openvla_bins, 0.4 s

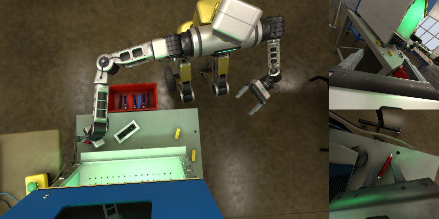R -376 166 1226, -43 39 81, -54 -83 11, 39. L 395 -25 1190, -71 70 -4, -65 -68 -34, 110. Base. Camera 1284, 1 -14 -99

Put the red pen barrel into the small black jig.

123 131 134 127 132 165 91 128 128 128 128 128 128 255 128 128 128
